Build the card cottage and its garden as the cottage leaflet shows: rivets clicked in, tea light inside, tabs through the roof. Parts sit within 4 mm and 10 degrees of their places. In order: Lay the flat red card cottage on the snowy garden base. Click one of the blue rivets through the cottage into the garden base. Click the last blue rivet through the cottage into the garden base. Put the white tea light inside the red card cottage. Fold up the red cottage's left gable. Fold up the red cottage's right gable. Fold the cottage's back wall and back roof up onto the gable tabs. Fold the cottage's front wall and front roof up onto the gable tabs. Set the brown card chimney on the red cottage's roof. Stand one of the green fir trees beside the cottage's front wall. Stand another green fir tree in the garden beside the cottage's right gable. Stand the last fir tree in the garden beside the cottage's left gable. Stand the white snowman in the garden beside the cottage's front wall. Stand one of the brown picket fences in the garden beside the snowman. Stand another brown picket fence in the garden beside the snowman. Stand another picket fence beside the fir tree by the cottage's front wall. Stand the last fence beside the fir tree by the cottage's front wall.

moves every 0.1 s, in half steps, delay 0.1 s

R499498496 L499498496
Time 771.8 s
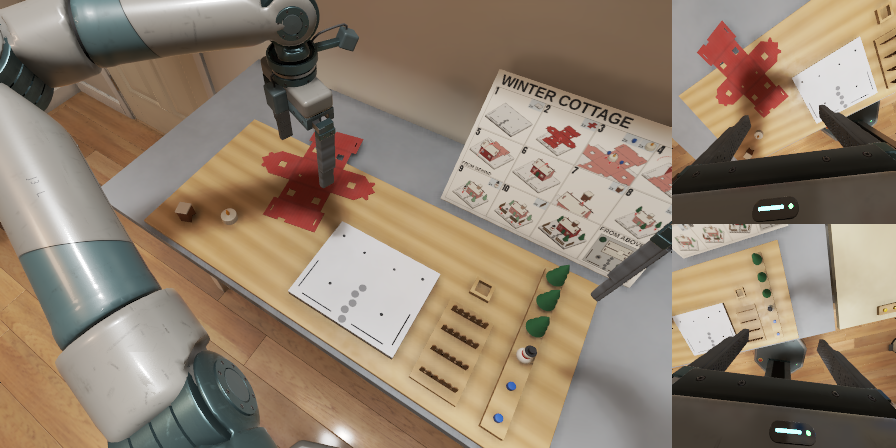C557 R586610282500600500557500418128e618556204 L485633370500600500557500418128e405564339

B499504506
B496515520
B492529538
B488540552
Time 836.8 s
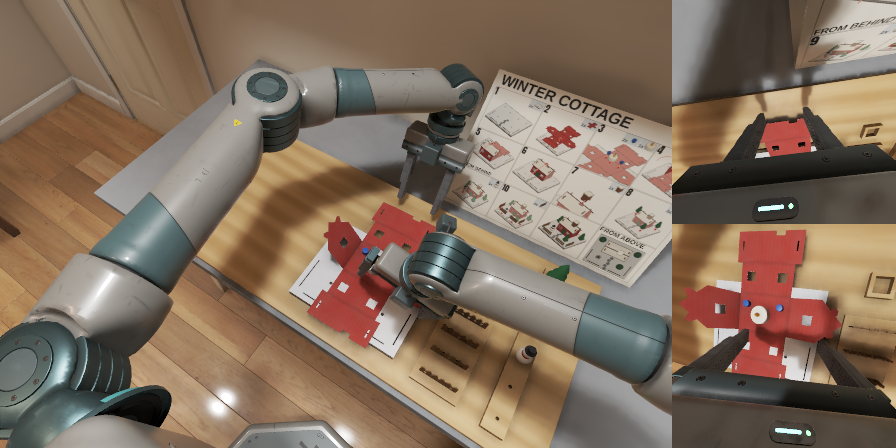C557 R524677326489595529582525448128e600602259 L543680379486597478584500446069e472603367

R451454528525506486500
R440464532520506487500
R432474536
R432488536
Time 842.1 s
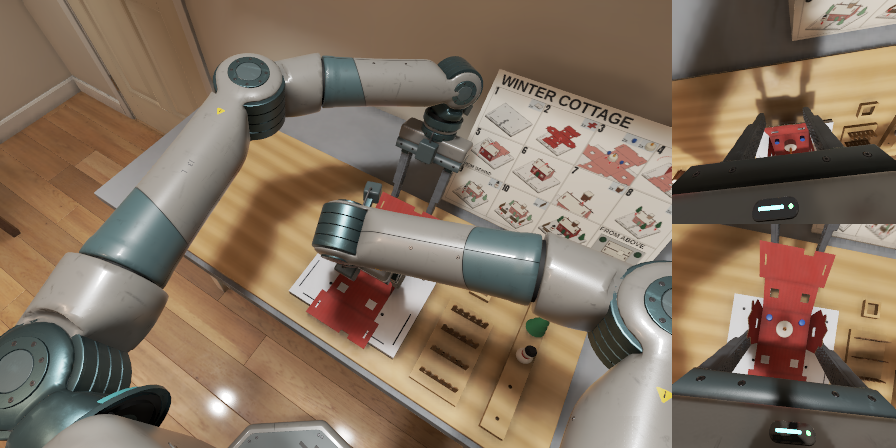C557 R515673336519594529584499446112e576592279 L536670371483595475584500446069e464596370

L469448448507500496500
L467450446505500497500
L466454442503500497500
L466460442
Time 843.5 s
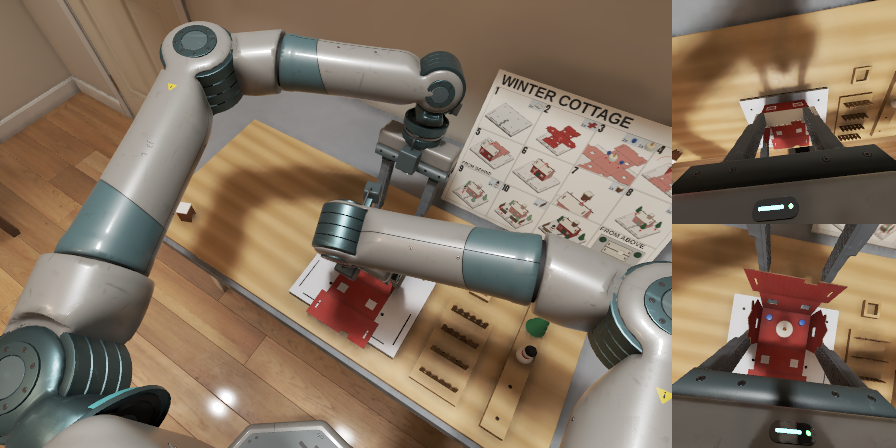C557 R515673336519594529584499446112e576592279 L527659356486597478584500446069e451588372

L487496472493500506500e506500499
L481498461490500509500e504502499
R501498496 L478504458486500509500
L479508464484500510500
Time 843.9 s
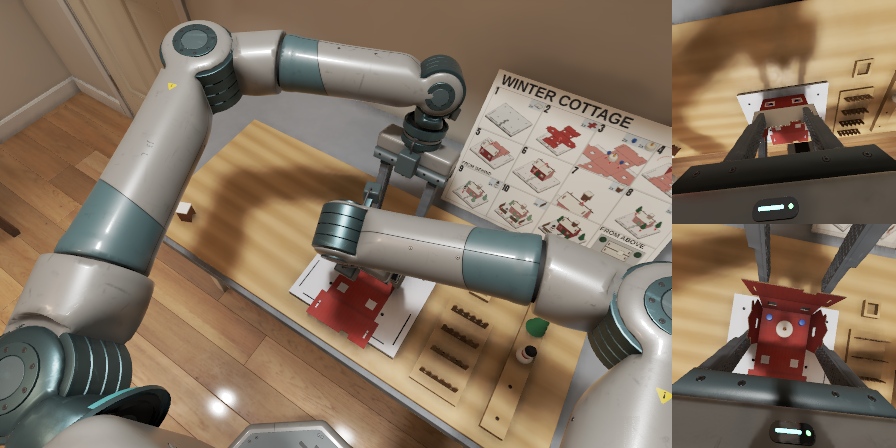C557 R515673336519594529584499446112e576592279 L525659351483595474584500446069e451588372

L483514469482500510500
L486518476482500510500
L489520478482500512500
L490520482482500512500
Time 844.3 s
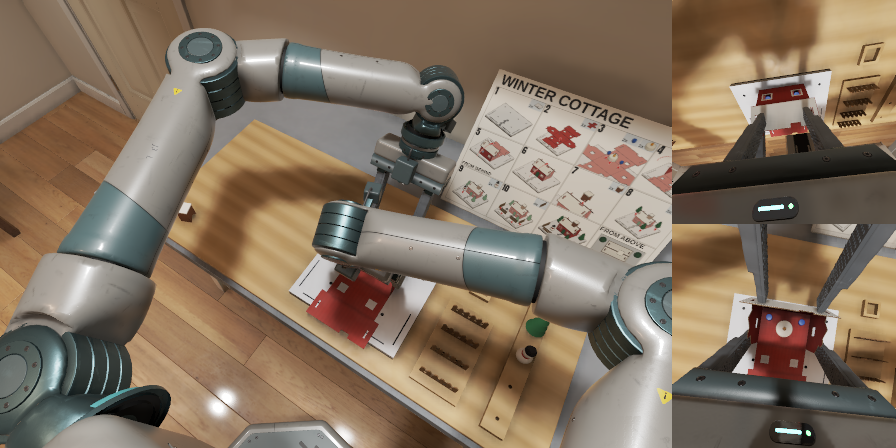C557 R515673336519594529584499446112e576592279 L522661348478591465584500446069e453591373

L492520485484500512500
L495516489
R500498498 L497512495
L497510497
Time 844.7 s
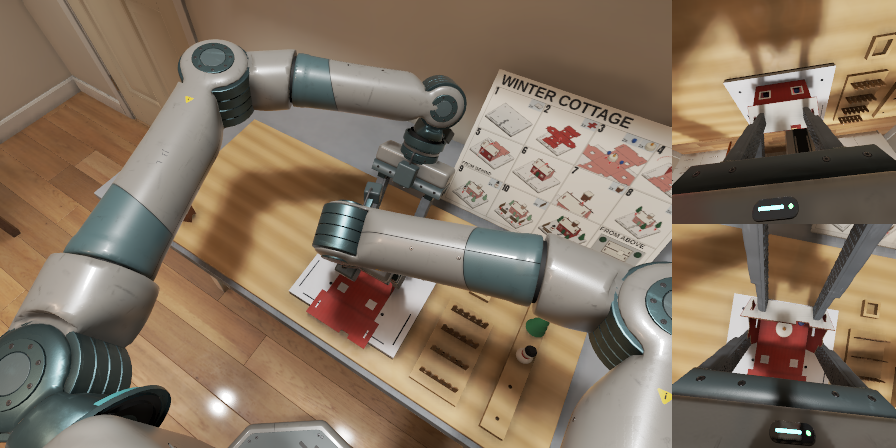C557 R515673336519594529584499446112e576592279 L521664346473587459584500446069e455595372

L499510496
L499510496500500500500
hold
hold
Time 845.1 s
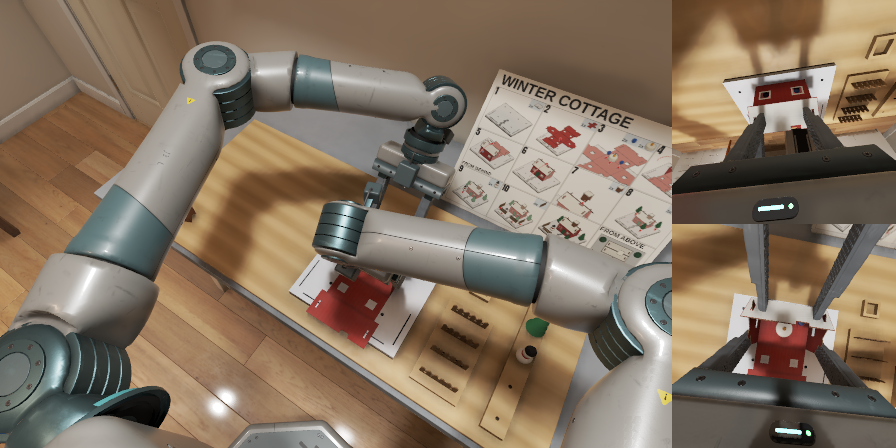C557 R515673336519594529584499446112e576592279 L521664346473586458584500446069e455595372

hold
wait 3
R500498498502500500514 L502500501
R499498496 L506488509
R490498482 L504468509
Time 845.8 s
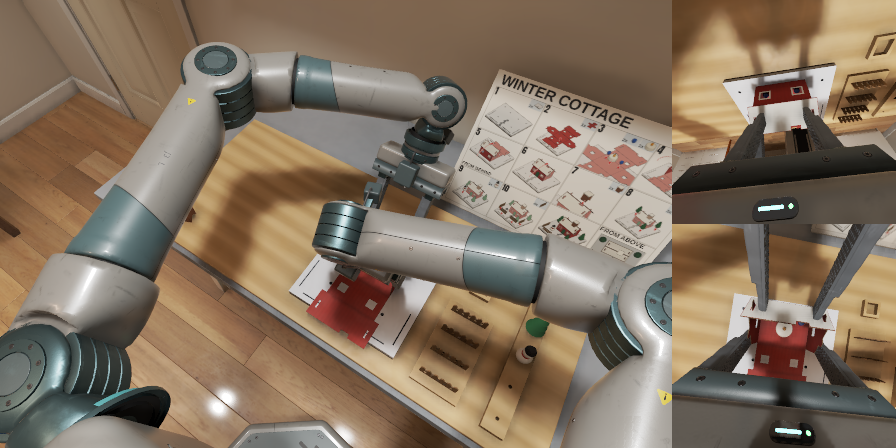C557 R515673336519594529584500446126e576592279 L522664347472586458584500446069e456596372

R479498464500500500500 L496444507
R461500437 L469428507505496497500e466456504
R447504414 L441426512509494496500
R437514398497500503500 L408444519513490493500
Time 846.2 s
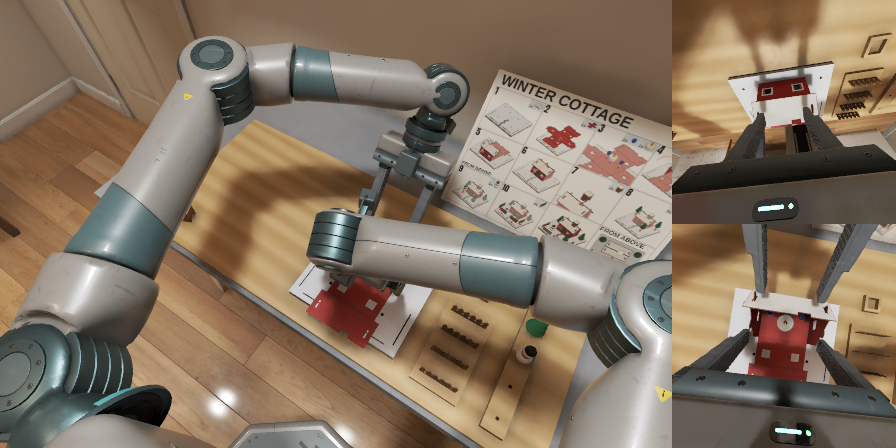C557 R511673331519594529584500446126e574592280 L520657348474587459584500446069e451590373

R432522391493500504500 L383472525513488493500
R432530391489502507500 L369500528514488491500
R437532396489502507460 L363518530515488492500e338506503
R446530410489502507460 L363528528517486492500
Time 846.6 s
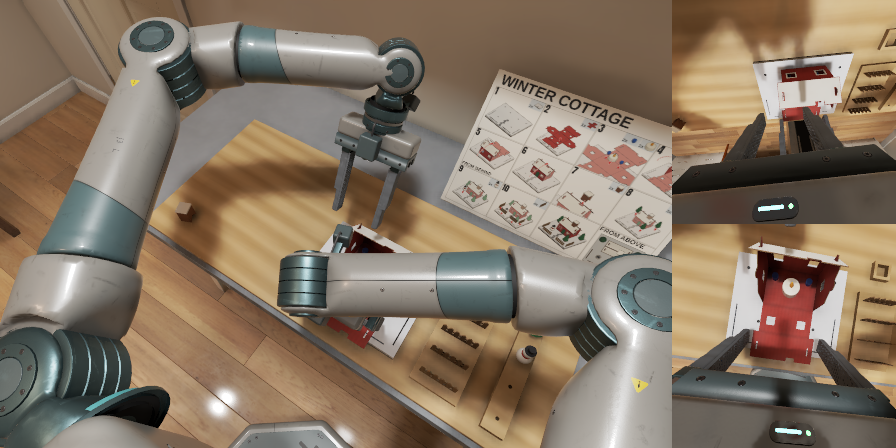C557 R500677314517595526584500446125e570595283 L502652353480591464588500452069e427588375

R461522429493500506460 L363530528517486492500
R475514454495500503484 L363530528517486492500
L361532528517486494500
L361532528517488494500
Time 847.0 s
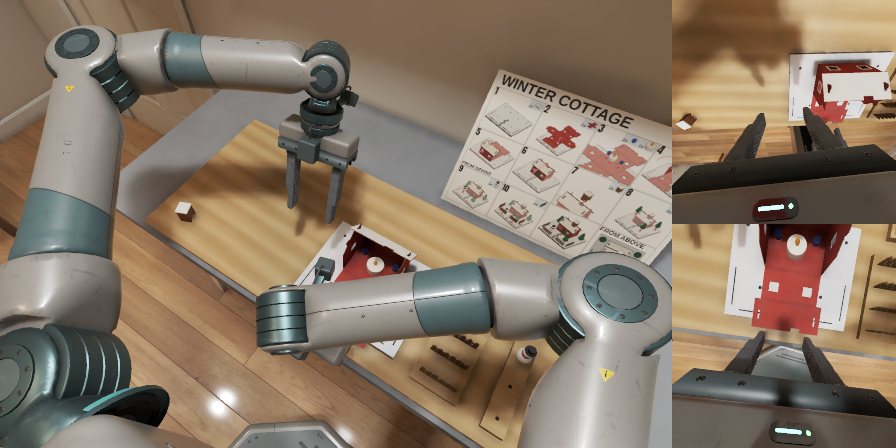C557 R494681304514596523584500446070e567598285 L480657358488595471591499459069e401591372

L361532530517488494474
L361530530517488494500
L359530531518486496500
L359530529518486496500
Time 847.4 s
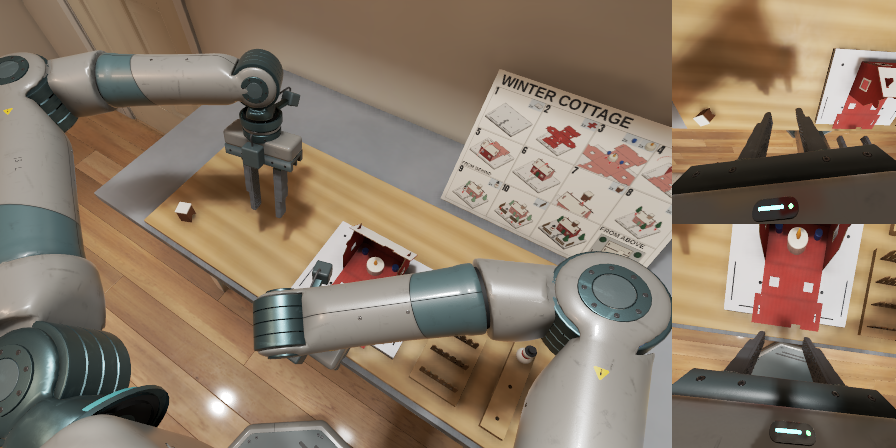C557 R494681304514596522584500446070e567599285 L458663364493598480594499465043e376597363

L359532531518486496500
L359532531519486495500
L359532531519486495500
L361532530520486497500e392542389
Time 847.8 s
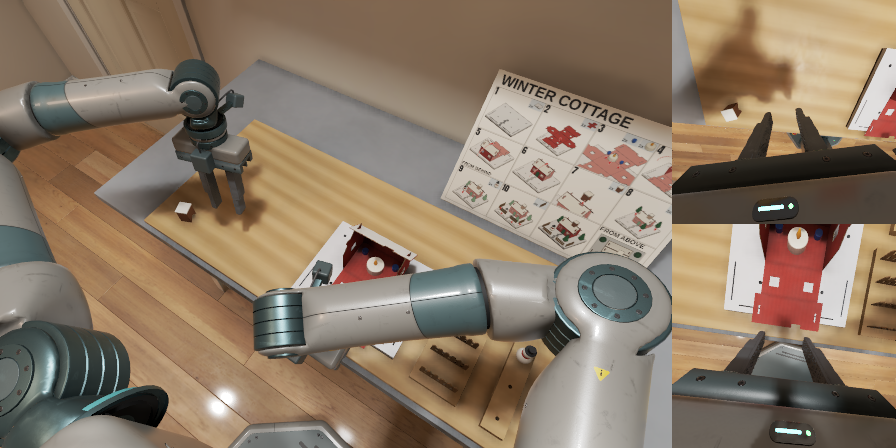C557 R494681304514597522584500446070e567599285 L436668369498599489596499472043e355604348

L365532529518488498500e408542394
L387532524514490499500e428538410
L414530518512492499500
L447522510
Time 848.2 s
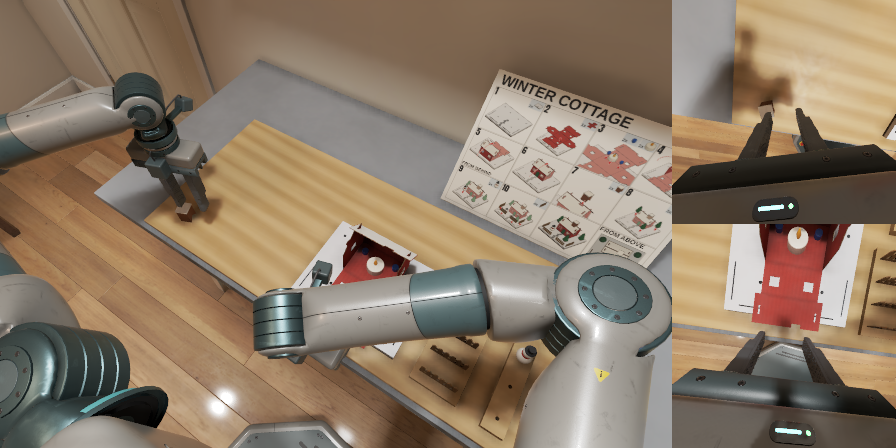C557 R494681304514596522584500446070e567599285 L416673374500600497598499479043e342610332

hold
hold
hold
hold
